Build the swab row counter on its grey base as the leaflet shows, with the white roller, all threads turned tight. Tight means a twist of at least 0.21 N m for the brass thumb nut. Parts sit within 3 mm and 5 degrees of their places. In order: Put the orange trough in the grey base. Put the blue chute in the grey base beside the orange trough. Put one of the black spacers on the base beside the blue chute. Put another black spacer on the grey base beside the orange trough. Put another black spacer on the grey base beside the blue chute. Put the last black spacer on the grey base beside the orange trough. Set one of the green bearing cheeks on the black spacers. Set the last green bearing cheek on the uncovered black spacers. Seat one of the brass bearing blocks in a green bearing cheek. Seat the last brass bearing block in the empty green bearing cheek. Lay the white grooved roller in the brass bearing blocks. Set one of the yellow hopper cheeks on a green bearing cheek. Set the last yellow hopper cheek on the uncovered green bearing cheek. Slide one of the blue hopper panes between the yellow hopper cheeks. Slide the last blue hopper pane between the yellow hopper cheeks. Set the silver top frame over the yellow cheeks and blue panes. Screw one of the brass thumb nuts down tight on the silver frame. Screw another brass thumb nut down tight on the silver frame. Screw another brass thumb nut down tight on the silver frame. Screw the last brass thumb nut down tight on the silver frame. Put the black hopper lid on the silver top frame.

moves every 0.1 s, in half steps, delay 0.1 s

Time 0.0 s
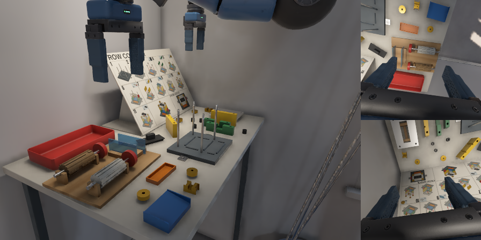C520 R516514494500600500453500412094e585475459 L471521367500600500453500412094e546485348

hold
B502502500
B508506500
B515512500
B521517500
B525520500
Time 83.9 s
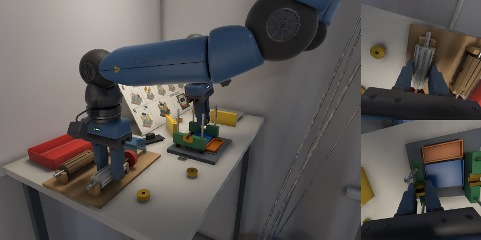C520 R521567426515599504453511412020e591498428 L463575364500600500410500543033e537497341

R501504502498500510500
R501506502497500515500
R501508502495500516500
R501508502496500514500
R500510500498500510500
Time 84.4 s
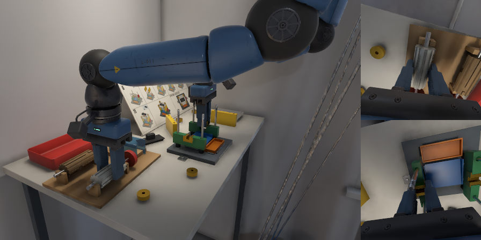C520 R521569427502600500452501412020e599499429 L463575364500600500410500543033e537497341

R502510499501500506500
R502510499
R500508500
hold
hold
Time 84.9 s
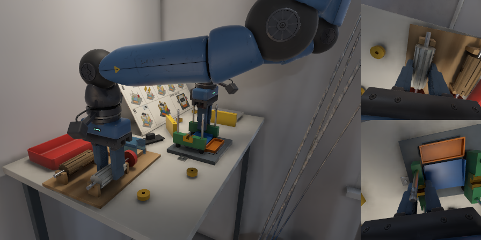C520 R521571426500600501452501412020e600499429 L463575364500600500410500543033e537497341

R500502500500500500510 L501478502
R500502500500500500508 L501454502
L501430502
R501498502 L505412504
R501480502 L519410519500502500500
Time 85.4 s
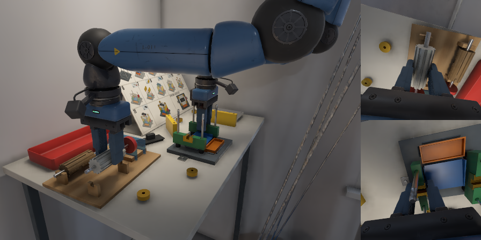C520 R521571427500600501452501412028e600499429 L463561365500600500410500543033e539497341

R505464504500500500508 L536420535
R518456526 L555442553
R532460553 L566464565500502500500
R544480572 L573476570
R549498580500502500500 L574478572501502497500
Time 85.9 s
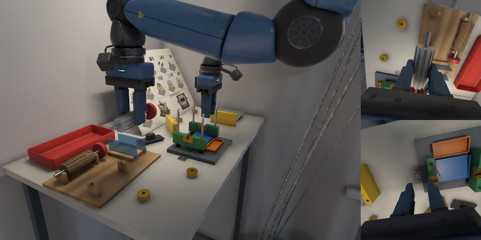C520 R527562437500600500452500412036e607500429 L478546380499600500410499544033e548499341

R551504584 L573478570501502497500
R551506584 L571480571500502500500
R549506580 L571480571500502500500
R546504575502502499500 L573480570501502497500
R536504560 L573480570502504499500
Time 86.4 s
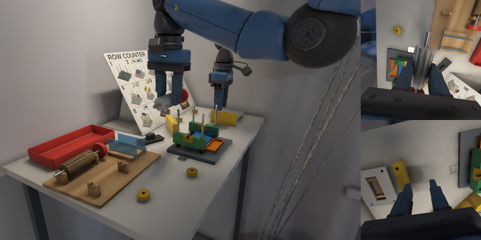C520 R542563461500600500450500413036e614500428 L500540401500600499411500546033e552499343

R523504540 L571482571
R512502519 L567500567
L560522559501502497500
L539548540
L519570519
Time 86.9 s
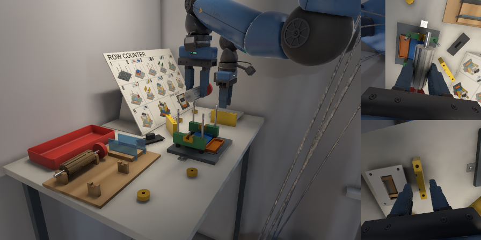C520 R544563464500600500450500413036e615500427 L514544415500600499412500548033e553499347

L507582505
L501580502
L500564500
L500544500
L500522500
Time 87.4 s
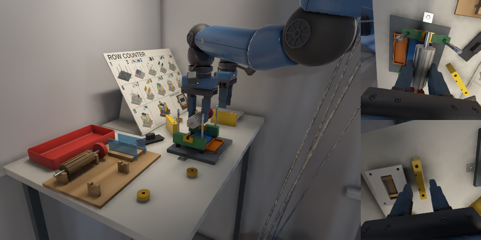C520 R544563464500600500450501413036e615500427 L515563416500600500412500548033e553499346

hold
hold
hold
L500502500
L500506500
L500508500
